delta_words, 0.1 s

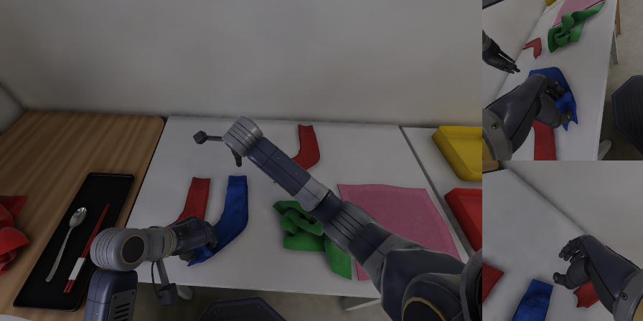R -5 554 454, 0 100 0, 6 0 100, 36, tips 15 21 124, 21 72 125, 4 72 125, -13 73 122, -28 75 109. L -102 594 179, 0 100 1, -79 1 -61, 31, tips 15 -23 124, 21 -70 125, 4 -70 125, -13 -70 122, -28 -71 109. Base. Head -6 52. Camera 1371, 0 78 62, 100 0 0

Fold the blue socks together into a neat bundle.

R right 0 close 1t500500500i500500500m500500500r500499500l500500500 L right 2 down 2 away 1 tipaway 0 close 7t500496500i500504500m500504500r500505500l500505500 B500500500
